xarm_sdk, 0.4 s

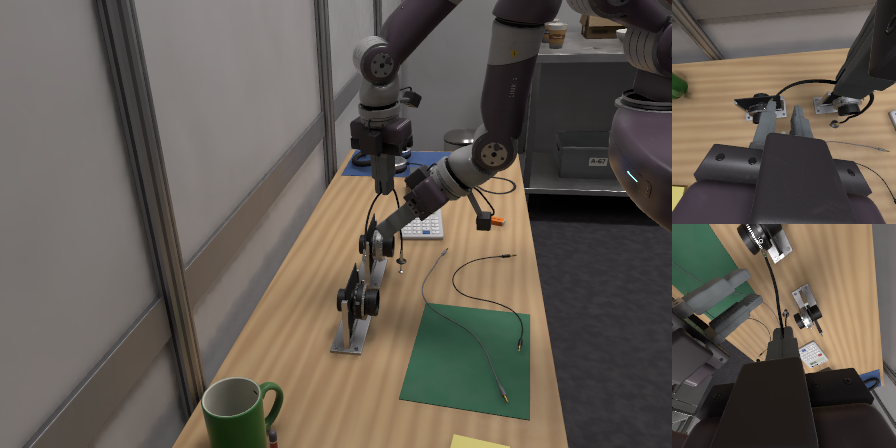R 524 -47 236, -3 -9 -100, 93 -38 1, 3. L 507 24 190, 73 -8 -68, -24 -96 -14, 24. Base. Camera 397 925 632, 20 -88 -43, -98 -20 -5
right.set_servo_cartesian([523.8, -47.2, 236.0, 179.7, 5.7, 67.8])
right.set_gripper_position(26)
left.set_servo_cartesian([507.1, 23.5, 189.6, -168.0, -46.1, -22.9])
left.set_gripper_position(216)
base.move(0.0, 0.0, 0.0)

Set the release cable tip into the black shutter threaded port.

right.set_servo_cartesian([524.1, -46.7, 235.9, 179.7, 5.7, 67.8])
right.set_gripper_position(0)
left.set_servo_cartesian([488.8, 35.7, 172.3, -142.6, -54.1, -45.1])
base.move(0.2, -0.1, 0.0)
